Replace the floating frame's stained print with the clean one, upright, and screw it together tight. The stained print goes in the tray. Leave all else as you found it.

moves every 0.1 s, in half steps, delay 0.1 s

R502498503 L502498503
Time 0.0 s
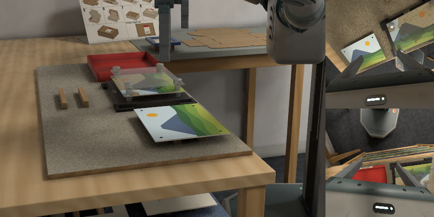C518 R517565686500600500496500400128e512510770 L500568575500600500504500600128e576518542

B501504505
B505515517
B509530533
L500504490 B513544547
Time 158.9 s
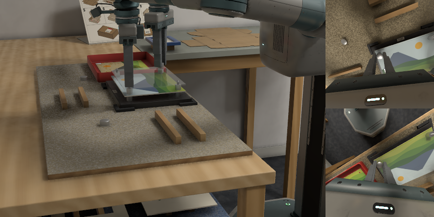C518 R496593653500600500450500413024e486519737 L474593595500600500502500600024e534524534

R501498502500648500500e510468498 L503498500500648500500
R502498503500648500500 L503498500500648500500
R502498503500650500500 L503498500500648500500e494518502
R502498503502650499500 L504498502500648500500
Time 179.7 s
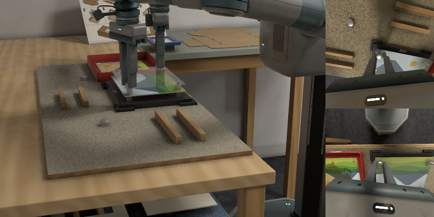C518 R496594653500600500500500400024e484526737 L474594595500600500452500588023e534523534

R503498500500648500500 L503498500500648500500e492518503
R503498500500648500500 L501498502500650500500
R503498500500648500500e507470500 L501498502500650500500
R504498502500648500500 L501498502500648500500
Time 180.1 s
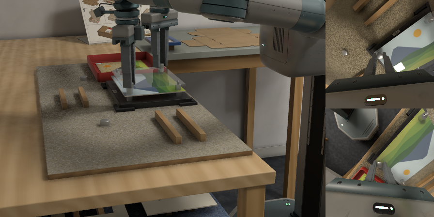C518 R496594653500600500426500433024e485522737 L474594594500600500533500594023e534526534

R504498502500648500500 L501498502500648500500
R504498502500648500500 L502498503500648500500e496518501
R504498502500648500500 L502498503500648500500
R504498502500648500500e509470496 L502498503500648500500
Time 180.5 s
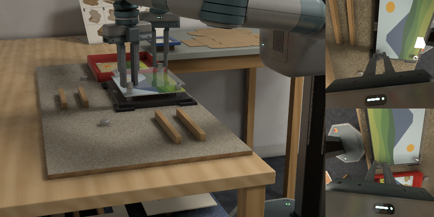C518 R495594653500600500401500510024e486517737 L474594594500600500592500539023e533530534

R504498502500650500500 L502498503500648500500
R504498502500650500500 L504498502500648500500e497516500
R504498502500648500500 L504498502500648500500
R504498502500648500500e511466492 L504498502500650500500
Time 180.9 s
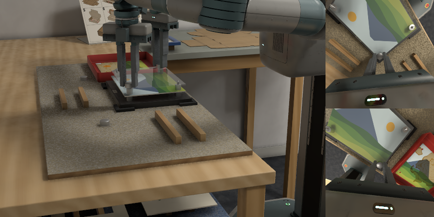C518 R495594653500600500441500581024e488512736 L474594594500600500591500458023e533532534

R504498502500648500500 L504498502500650500500
R504498502500648500500e516462491 L504498502500650500500e495512503
R504498502500644500500 L504498502500644500500
R504498502500630500500 L504498502500630500500
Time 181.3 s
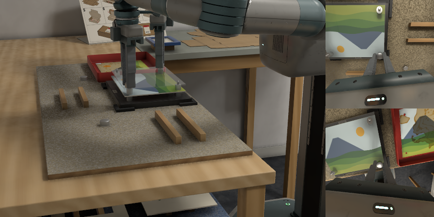C518 R495594653500600500520500598024e490506735 L474594594500600500530500404023e533534533

R503498500500610500500 L504498502500610500500
R501498502500584500500 L501498502500584500500
R501498502500560500500 L501498502500560500500e495500506
R502498503500540500500 L501498502500540500500
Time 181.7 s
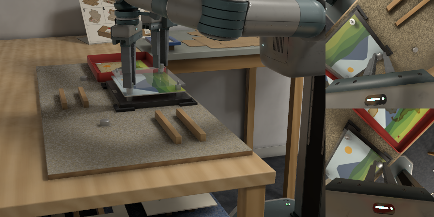C518 R496594653500600500571500570024e492501734 L474594594500600500472500404024e532536533

R502498503500528500500 L501498502500528500500
hold
hold
hold
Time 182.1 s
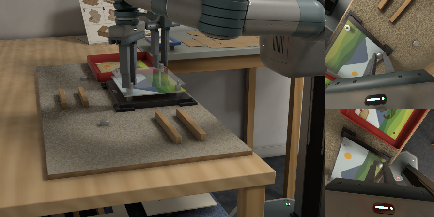C518 R496594653500600500580501560023e493500734 L474594594500600500458500409024e533535533

hold
R502498503502502499514 L504498502500502500513
hold
hold
R502500499500502500500 L502498499500502500500
